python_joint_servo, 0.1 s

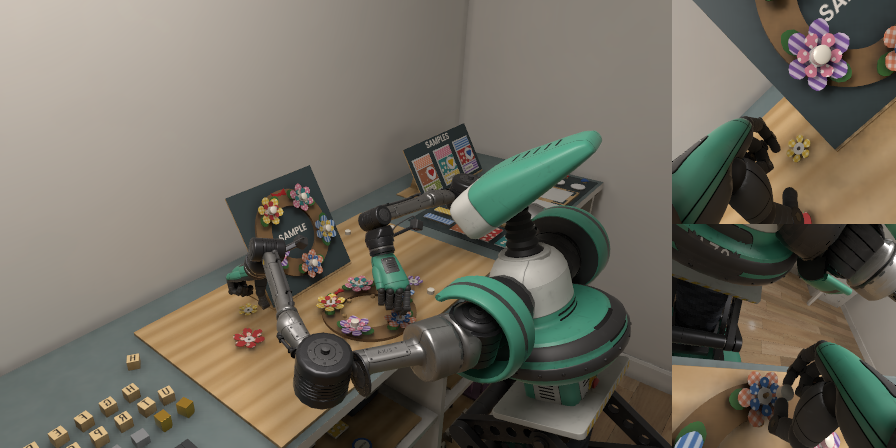R joints 115 12 -86 96 131 -80 -67, 352 105 61, 0 -1 -100, -87 50 0, 6, tips 18 31 106, 18 61 108, 6 43 71, -10 41 63, -21 40 57. L joints 115 69 -85 100 79 -65 25, 625 308 72, 1 0 -100, -99 15 -1, 30, tips 16 -16 107, 16 -77 108, 7 -44 74, -10 -40 66, -21 -39 59. Torso joints 110. Base. Camera -261 983 829, 60 -66 -45, -75 -67 -2
right.servo_j([2.007, 0.217, -1.495, 1.682, 2.286, -1.397, -1.167])
right.gripper.move(0.006)
right.move_thumb(0.018, 0.031, 0.106)
right.move_index(0.018, 0.061, 0.108)
right.move_middle(0.006, 0.043, 0.071)
right.move_ring(-0.010, 0.041, 0.063)
right.move_little(-0.021, 0.040, 0.057)
left.servo_j([2.006, 1.205, -1.489, 1.749, 1.382, -1.140, 0.433])
left.gripper.move(0.030)
left.move_thumb(0.016, -0.016, 0.107)
left.move_index(0.016, -0.077, 0.108)
left.move_middle(0.007, -0.044, 0.074)
left.move_ring(-0.010, -0.040, 0.066)
left.move_little(-0.021, -0.039, 0.059)
torso.move(0.110)
base.move(0.000, 0.000, 0.000)

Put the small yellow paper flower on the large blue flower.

right.servo_j([2.003, 0.202, -1.497, 1.668, 2.280, -1.390, -1.170])
right.gripper.move(0.005)
right.move_thumb(0.018, 0.032, 0.105)
right.move_index(0.018, 0.059, 0.107)
left.servo_j([1.972, 1.088, -1.496, 1.575, 1.411, -1.087, 0.329])
left.gripper.move(0.029)
left.move_index(0.016, -0.078, 0.108)
left.move_little(-0.021, -0.040, 0.058)
torso.move(0.111)
